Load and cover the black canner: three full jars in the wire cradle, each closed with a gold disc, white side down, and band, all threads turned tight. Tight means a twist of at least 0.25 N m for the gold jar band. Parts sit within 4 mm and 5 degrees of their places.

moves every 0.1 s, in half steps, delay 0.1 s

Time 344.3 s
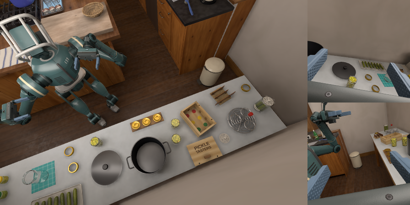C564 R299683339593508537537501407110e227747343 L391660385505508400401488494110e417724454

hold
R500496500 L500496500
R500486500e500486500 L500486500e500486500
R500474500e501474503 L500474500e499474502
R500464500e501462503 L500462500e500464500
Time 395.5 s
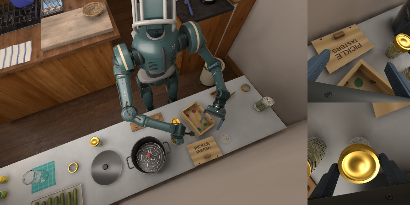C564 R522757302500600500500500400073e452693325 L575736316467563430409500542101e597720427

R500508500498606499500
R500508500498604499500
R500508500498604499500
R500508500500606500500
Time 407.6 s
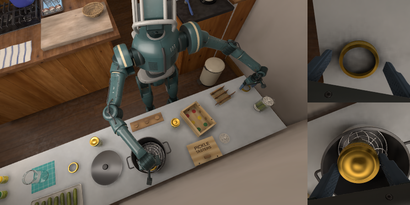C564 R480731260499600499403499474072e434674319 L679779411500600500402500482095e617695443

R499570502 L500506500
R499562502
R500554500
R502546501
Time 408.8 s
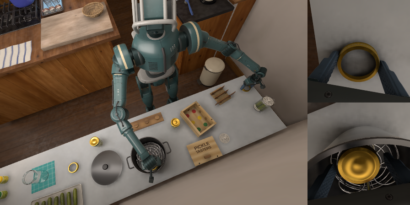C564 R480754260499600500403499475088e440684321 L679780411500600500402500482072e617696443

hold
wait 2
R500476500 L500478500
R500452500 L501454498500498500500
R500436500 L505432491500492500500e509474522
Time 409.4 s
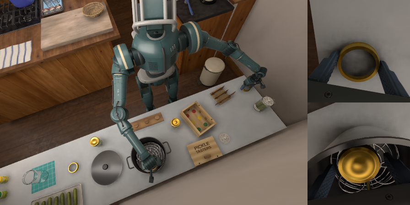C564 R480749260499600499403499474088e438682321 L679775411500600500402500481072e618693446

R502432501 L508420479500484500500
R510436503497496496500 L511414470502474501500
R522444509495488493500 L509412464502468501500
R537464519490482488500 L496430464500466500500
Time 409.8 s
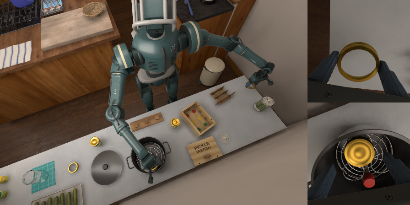C564 R481737260501600498404500472088e433677320 L681759406500600500406500466072e621687447

R552482526488476485500 L483452467500466500500
R557492529487472482500 L472472468499464502500
R558492527487472482512 L464486468499464502500
R560492528487472482500 L459496470500464500500
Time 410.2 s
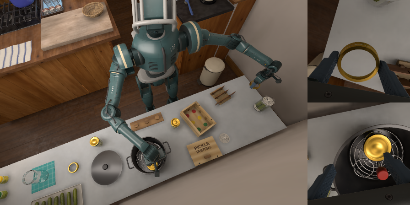C564 R492732266514598489411508454088e428678321 L677749398500600500418500443072e621684448

R560490528485472481500 L458500472500464500500
R559490530485472481500 L457500474499464502500
R559490530487472482500 L456500473499464502500
R559488530487474482500 L456500473500464500500
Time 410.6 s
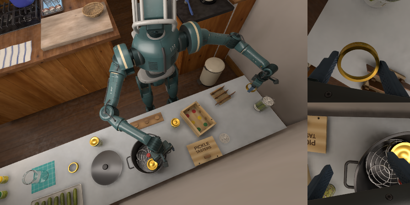C564 R506730273530594483425513435100e426681322 L667749392500600499437500422072e621685450

R559490530487474482500 L457498474500464500500
R557490529485472481500 L458498476500462500500e496514500
R559488530485472481500 L457500478500462500500
R558490532487472482500 L456500480499464502500
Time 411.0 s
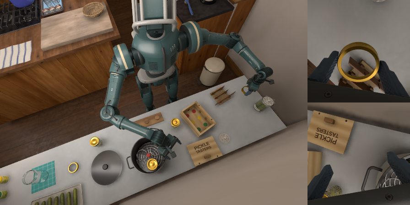C564 R518727279547586481442514420100e426684323 L658749386501600499461500408072e620687451

R560488533487472482500 L455498482501464503500
R557488534485472481500 L454498485502464501500
R557488534485472481500 L455500486500464500500
R558488532487474482500 L455500486500464500500
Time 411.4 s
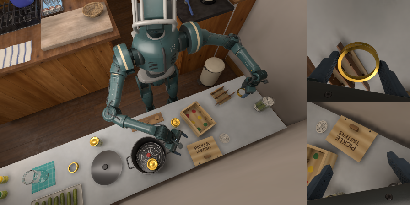C564 R531725287562577484463511408100e428687324 L648748382500600500488500401072e619688452

R559488534487472482500 L455500486499464502500
R553488532487474482500 L454500488499464502500
R550488530486476484500 L454498488500464500500
R539492524488480487500 L455498486500464500500
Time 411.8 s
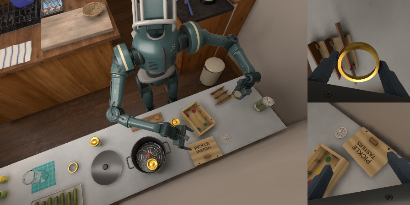C564 R544722294574566490483504402100e433691324 L638748379500600499516499401072e618691452

R528494516494486490500 L458498485500464500500
R514496507 L459498484500464500500
R505498503498498499500 L459500484499464502500
R500500500 L461500484502464501500e488530485
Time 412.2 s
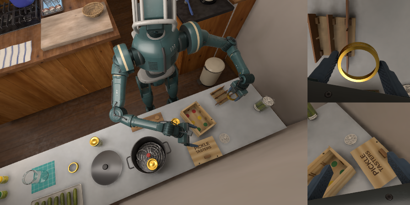C564 R549721297579561494492501400100e435692325 L628748376501600499542499409072e616695450

R499500502500500500500 L461500484502464501500e487532482
L460498482500464500500
L462498483500464500500
L462498483500464500500
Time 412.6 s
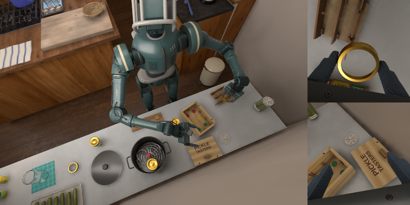C564 R549721297579561494492500400100e435692325 L619748371500600500568499427072e613702446

L462498483500464500500
L463500485500464500500
L467500485500468500500
L472500488500474500500
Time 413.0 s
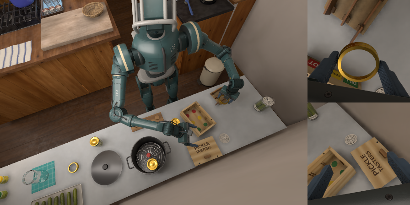C564 R549721297579561494492500400100e435692325 L611748368501600500583499445072e610707441

L479500492499482502500
hold
L498498499500498500500
hold
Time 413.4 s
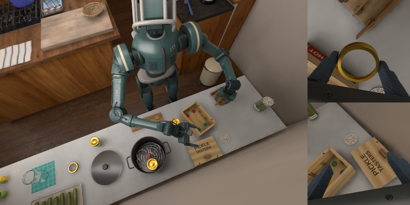C564 R549721297579561494492500400100e435692325 L608748367500600499589500454072e609709440

hold
hold
B500497500
B500493500
B500488500
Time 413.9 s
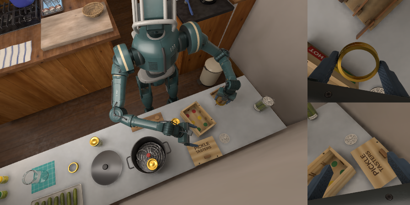C564 R548721297579562494492500400100e434692324 L607748366500600499589500455072e608709440

B500483500
B500478500
B500475500
B500472500
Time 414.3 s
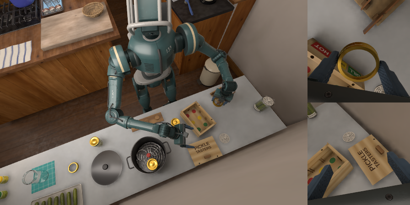C564 R540721294579562494492500400100e425692321 L599748363500600499589500455072e599709436

B500469500
B500466500
B500465500
B500464501
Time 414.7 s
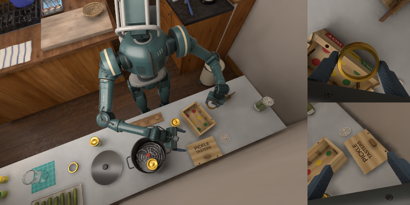C564 R527721289579561494492500400100e411692316 L586748358500600500589500455072e585709431

B500464501
B500464500
B501466500
B501468500
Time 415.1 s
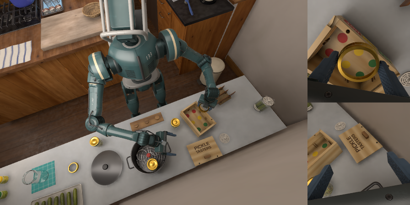C564 R512721284579561494492500400100e397692310 L571747353500600500589500455072e571709426

B500470500
B500473500
R500500500 L500500500 B500476500
B500480500
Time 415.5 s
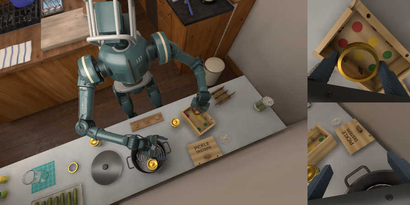C564 R500721279579561494492500400100e385692306 L559747348500600500589499455072e559709421

B500485500
B500490500
B500495500
hold
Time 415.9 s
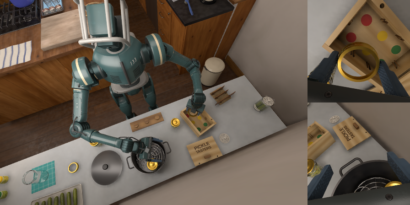C564 R494721277579561494492500400100e381692304 L553748346500600500589499455072e555709419

B500500500
B500498500
B500497500
B500496500
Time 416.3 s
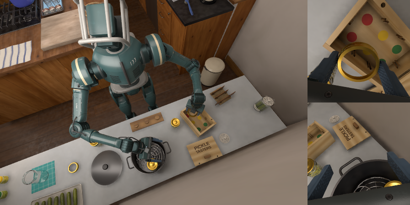C564 R494721277579562494492500400100e380692304 L553748346500600499589500455072e554709419

B500495500
B500495500
B500494500
B500493500
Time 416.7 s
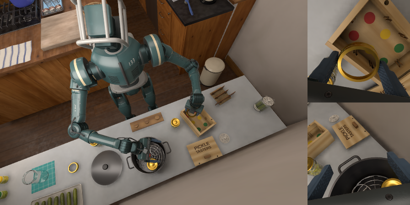C564 R492721276579561494492500400100e378692303 L551748345500600500589500455072e552709419

B500492500
B500492500
B500491500
B500491500
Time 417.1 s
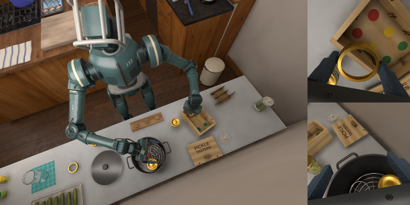C564 R489721274579561494492500400100e375692302 L548748344500600500589500455072e548709417

B500491500
B500490500
B500490500
B500489500
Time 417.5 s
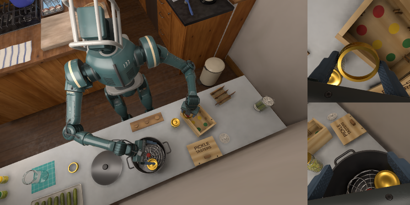C564 R485721273579562494492500400100e371692300 L544748342500600499589500455072e544709416

B500489500
B500489501
B500490501
B500490500
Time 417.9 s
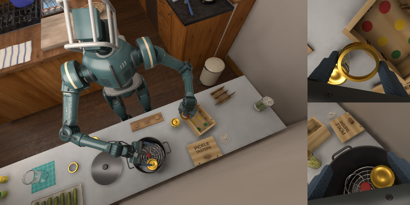C564 R481721271579561494492500400100e366692298 L539748341500600500589500455072e540709414

B500490500
B500490500
B500491500
B500491500
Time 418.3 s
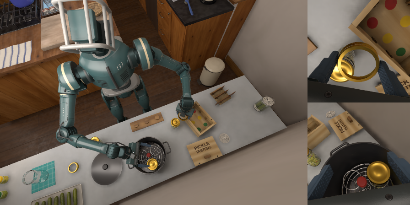C564 R476721270579561494492500400100e362692297 L535748339500600500589500455072e536709413

B500491500
B500492500
B500493500
B500493500
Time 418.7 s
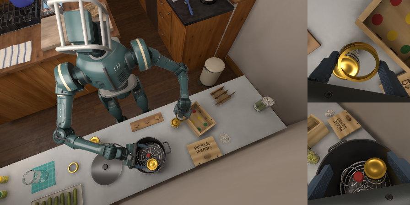C564 R473721268579561494492500400100e359692296 L532748338500600500589500455072e533709411

B500494500
B500495500
B500496500
B500497500
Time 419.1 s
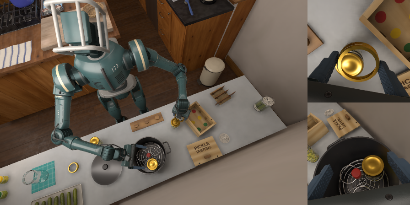C564 R471721268579561494492500400100e357692295 L529748337500600500589500455072e530709411

B500498500
B500498500
hold
hold
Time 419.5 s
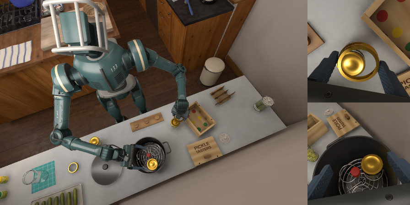C564 R470721267579561494492500400100e356692294 L529748337500600500589500455072e530709410

hold
hold
hold
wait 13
L489508490
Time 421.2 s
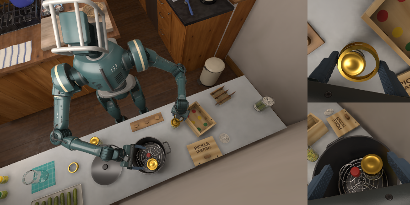C564 R470721267579561494492500400100e356692294 L529748337500600500589500455072e530709410

L481518479
L475524474
L477526475
L484524483
